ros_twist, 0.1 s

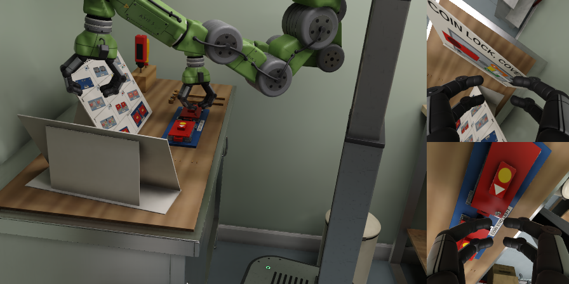R 439 39 72, -12 7 -99, -75 -66 4, 16, tips 18 -16 131, 18 16 131, -18 16 131, -18 -16 131. L 522 559 265, 11 9 -99, 75 65 14, 45, tips 18 31 131, 18 -30 131, -18 -30 131, -18 29 130. Base. Camera -54 1448 621, 26 -87 -41, -95 -32 6

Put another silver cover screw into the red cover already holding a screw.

right_twist: {linear: {x: -0.007, y: -0.024, z: 0.002}, angular: {x: -0.02, y: 0.19, z: 1.40}}
right_gripper: {position: 0.016}
right_thumb: {thumb_x: 0.000, thumb_y: 0.000, thumb_z: 0.000}
right_index: {index_x: 0.000, index_y: 0.000, index_z: 0.000}
right_middle: {middle_x: 0.000, middle_y: 0.000, middle_z: 0.000}
right_ring: {ring_x: 0.000, ring_y: 0.000, ring_z: 0.000}
left_twist: {linear: {x: 0.000, y: 0.000, z: 0.000}, angular: {x: 0.00, y: 0.00, z: 0.00}}
left_gripper: {position: 0.045}
left_thumb: {thumb_x: 0.000, thumb_y: 0.000, thumb_z: 0.000}
left_index: {index_x: 0.000, index_y: 0.000, index_z: 0.000}
left_middle: {middle_x: 0.000, middle_y: 0.000, middle_z: 0.000}
left_ring: {ring_x: 0.000, ring_y: 0.000, ring_z: 0.000}
cmd_vel: {linear: {x: 0.000, y: 0.000}, angular: {z: 0.00}}
